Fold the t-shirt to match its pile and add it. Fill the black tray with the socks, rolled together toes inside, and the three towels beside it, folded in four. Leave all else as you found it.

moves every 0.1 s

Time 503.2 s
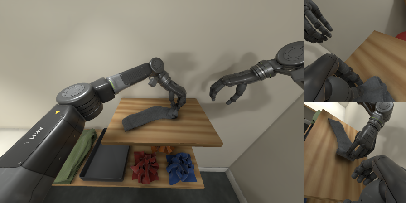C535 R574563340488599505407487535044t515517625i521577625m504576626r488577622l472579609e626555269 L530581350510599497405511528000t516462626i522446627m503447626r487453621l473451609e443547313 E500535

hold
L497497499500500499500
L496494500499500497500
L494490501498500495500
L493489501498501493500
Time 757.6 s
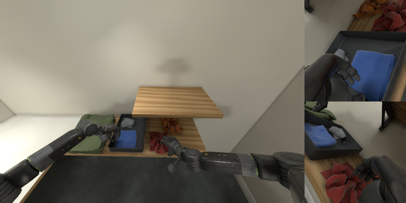C535 R522655337482593531453464580062t515508625i521585625m504585625r487586622l472588609e611590280 L436650354501600500439501420024t515473624i521434625m504433625r487433622l473432610e381598268 E500535

R533519500
R524515500501501501500
R518511501 L500499499
R510506500
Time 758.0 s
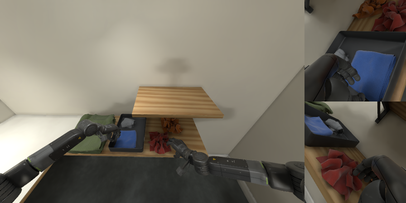C535 R530660338481593532454462581062t515508625i521585625m504585625r487586622l472588609e616591273 L436650354501600500439501420024t515473624i521434625m504433625r487433622l473432610e381598268 E500535

hold
hold
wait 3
R499498499
hold
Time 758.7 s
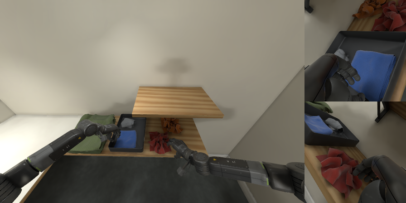C535 R531661338481593532454463581062t515508625i521585625m504585625r487586622l472588609e616591273 L436650354501600500439501420024t515473624i521434625m504433625r487433622l473432610e381598268 E500535

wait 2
L501499499501501500500
L507498499501502499500
L517497497502505496500
L529495496504509492500e503504501
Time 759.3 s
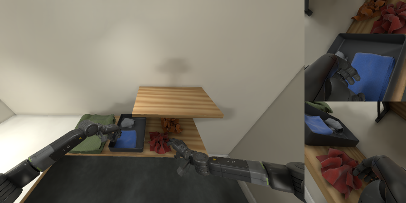C535 R531661338481593532454463581062t515508625i521585625m504585625r487586622l472588609e616591273 L439650354503600502437503422024t515473624i521434625m504433625r487433622l473432610e382599268 E500535

L540494495507512488500e504503502
L549490494509514485500e505503504
R500499500 L556485492511514482500e506504504
L560481490512513480500e507505505
